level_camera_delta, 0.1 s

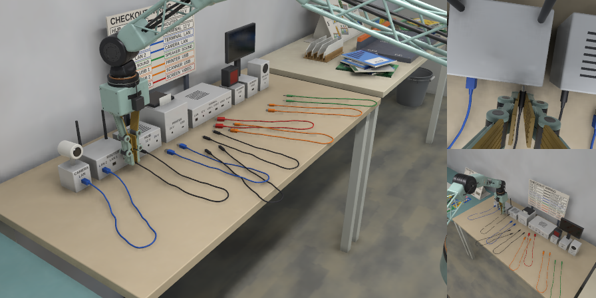R -286 718 1312, 0 100 0, 59 0 81, 9. Base. Camera 1567, 0 47 88, 100 1 0

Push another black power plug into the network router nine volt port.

R496500503500500500491 B500500500
